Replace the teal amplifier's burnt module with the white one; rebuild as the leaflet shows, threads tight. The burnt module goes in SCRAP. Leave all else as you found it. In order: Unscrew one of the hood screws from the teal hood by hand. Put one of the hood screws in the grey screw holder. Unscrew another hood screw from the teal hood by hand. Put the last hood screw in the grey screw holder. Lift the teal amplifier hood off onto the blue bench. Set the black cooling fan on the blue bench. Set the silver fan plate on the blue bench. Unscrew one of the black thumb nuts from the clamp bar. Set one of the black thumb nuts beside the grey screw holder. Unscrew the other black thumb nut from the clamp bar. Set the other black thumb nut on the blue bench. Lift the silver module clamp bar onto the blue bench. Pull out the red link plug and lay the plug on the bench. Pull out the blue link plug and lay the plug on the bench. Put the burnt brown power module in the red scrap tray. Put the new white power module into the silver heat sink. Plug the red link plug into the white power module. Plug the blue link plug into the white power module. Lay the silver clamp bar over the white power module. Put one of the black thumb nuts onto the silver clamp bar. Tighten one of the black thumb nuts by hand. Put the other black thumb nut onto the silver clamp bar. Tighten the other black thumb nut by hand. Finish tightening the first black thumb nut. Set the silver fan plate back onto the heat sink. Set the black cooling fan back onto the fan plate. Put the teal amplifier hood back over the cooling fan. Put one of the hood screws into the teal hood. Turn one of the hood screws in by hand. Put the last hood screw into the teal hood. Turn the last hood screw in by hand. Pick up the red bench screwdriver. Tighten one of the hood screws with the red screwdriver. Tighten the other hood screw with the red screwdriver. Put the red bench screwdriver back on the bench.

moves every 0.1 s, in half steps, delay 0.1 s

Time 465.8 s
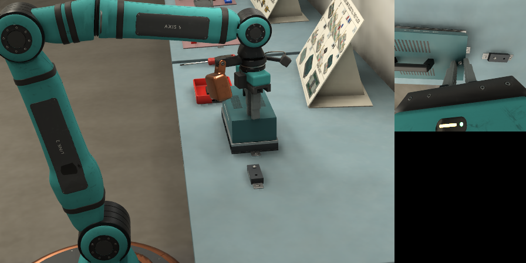C526 R525676621500600500535500406017

R498494499
R500478496
R500462491500494500500
R498464479500476500500
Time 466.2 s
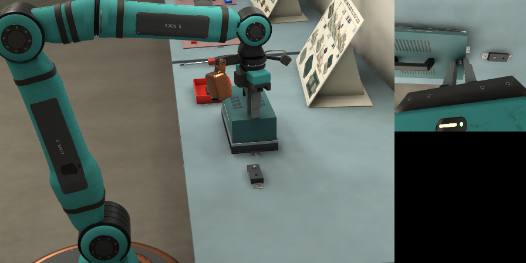C526 R525674621500600500535500406017

R496478470500450500500
R496496465500420500500
R495504467500394500500
R495510467500380500500
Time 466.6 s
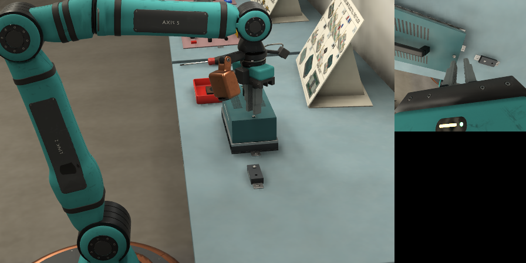C526 R524671616499600500563500422017

R495512467500374500500
R496516463500374500500
R495518461500374500500
R494520458500374500500
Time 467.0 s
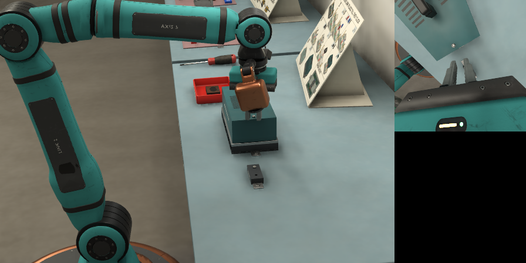C526 R524673610499600500599501486017

R493520456501374498500
R495520456501374498500
R495520456501374498500
R496520459500374500500
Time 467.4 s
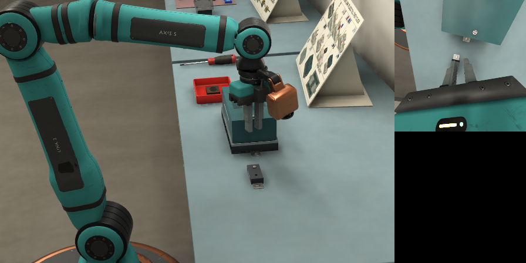C526 R523677603499600500582500557017

R495520463500374500500
R496520465500374500500
R495520467501376498500
R496520470501386498500
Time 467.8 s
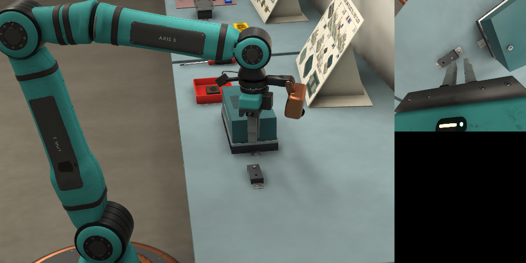C526 R523681596499600500520500598017

R496520470500404500500
R496524474500438500500
R497526477500470500500
R497522483
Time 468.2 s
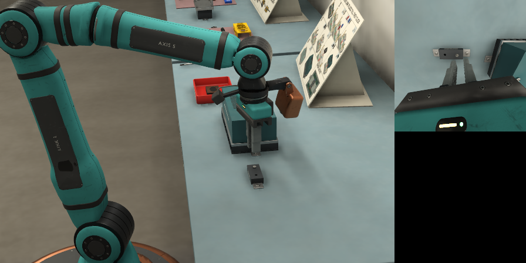C526 R522685591499600500468500595017

R497514488
hold
hold
hold
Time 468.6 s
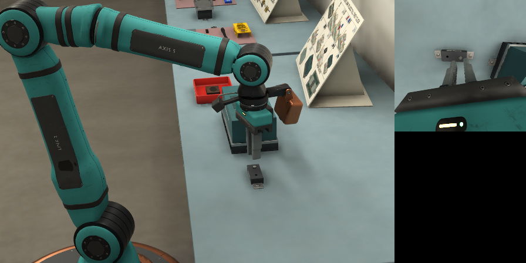C526 R522688589500600500467500594017

R499514502
R499530502
R497540501
R497536501
R498524499
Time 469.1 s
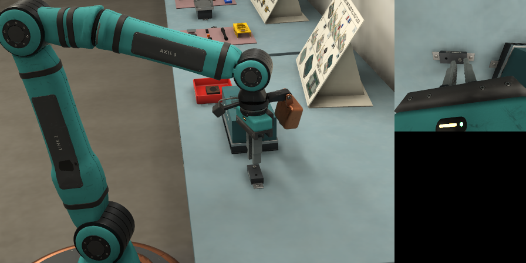C526 R522692590499600500467500594017

R498514499
R498506499
hold
hold
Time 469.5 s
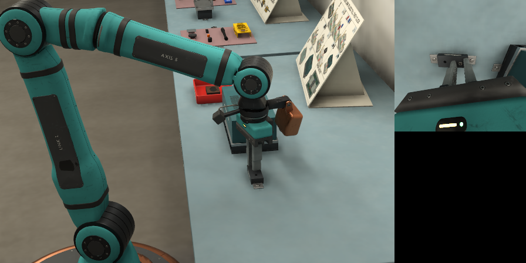C526 R522696590499600500467500594017

R497498501501500498483
hold
hold
hold
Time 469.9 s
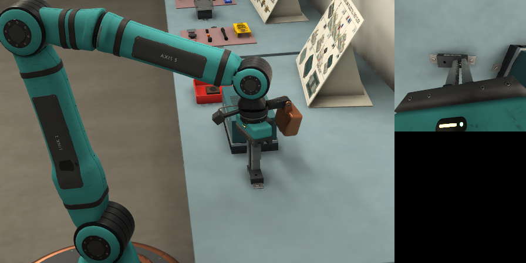C526 R522696590500600500467500594008

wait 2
R498474499
R499452502
R499430513
R496428529499496502500
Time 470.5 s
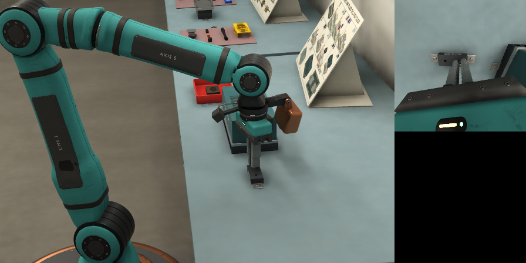C526 R522693590500600500467500594008

R498432545499474502500
R497442557500448500500
R497446571500414500500
R495446585502390501500
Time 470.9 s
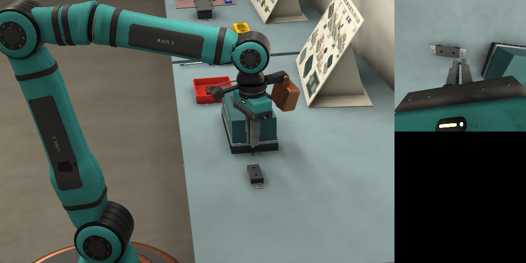C526 R522681596500600500455500589008

R496442599502376501500
R495442609502372501500
R497442617502372501500
R495442620502372501500
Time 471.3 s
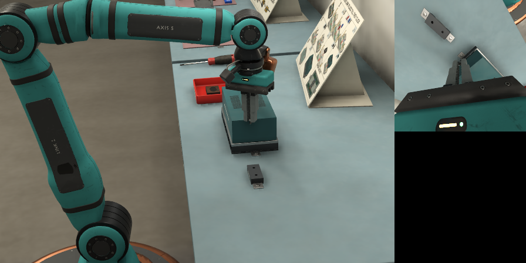C526 R522672612500600499409500541008

R497442621502374501500
R495442620502374501500
R495442620502374501500
R495442620501372503500
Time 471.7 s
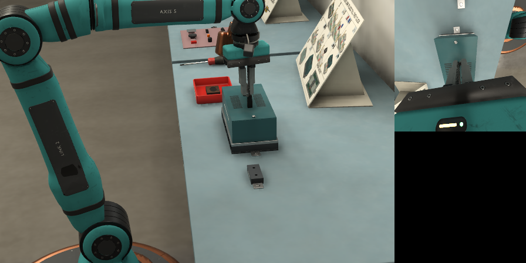C526 R522662633500600499406500467008

R496444618501372503500
R497446617501372503500
R497452610502370501500
R497460601502372501500
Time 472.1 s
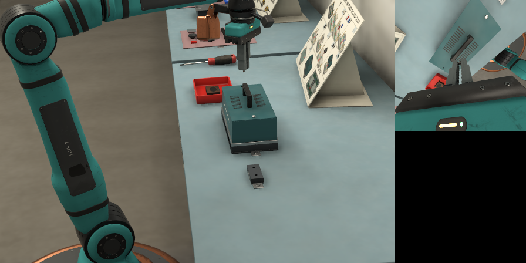C526 R521653653500600499455499411008

R496472588502390501500
R497486577502414501500
R498514560502448501500
R497542542
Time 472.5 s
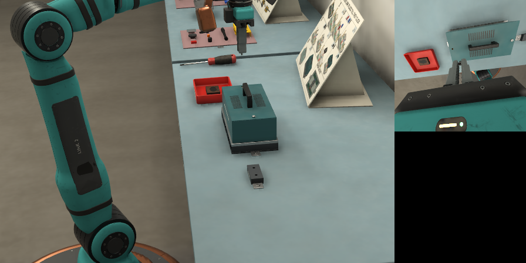C526 R521647669500600500521500402008

R497570523
R499580508
R497586501
R498582499
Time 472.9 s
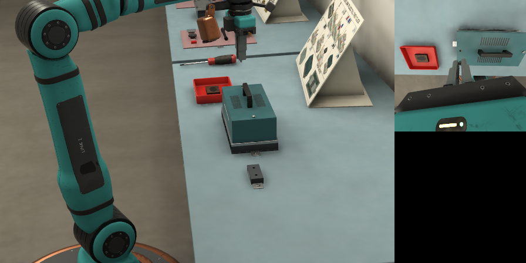C526 R521657675500600500531500405007

R498570499
R498552499
R498534499
R498520499
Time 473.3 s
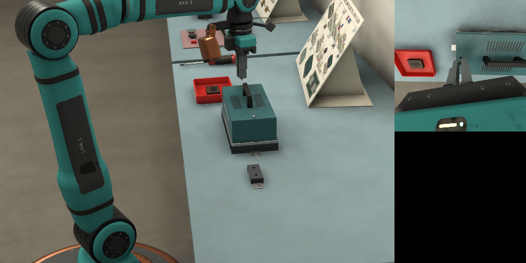C526 R521670675500600500531500405007

hold
hold
R499498497
hold
hold
